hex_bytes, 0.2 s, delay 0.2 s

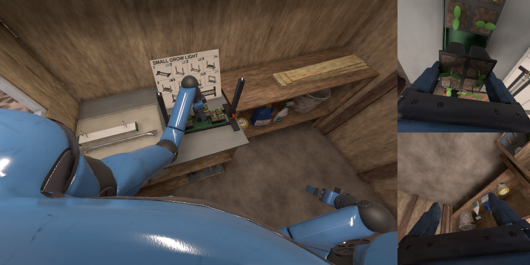R 517 672 99, 19 91 38, -90 0 44, 94. L 17 681 547, 26 96 7, -26 0 97, 85. Base. Camera 792, 0 86 51, 100 0 0

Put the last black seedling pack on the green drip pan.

800800800800800800000804803814800800800325800800800
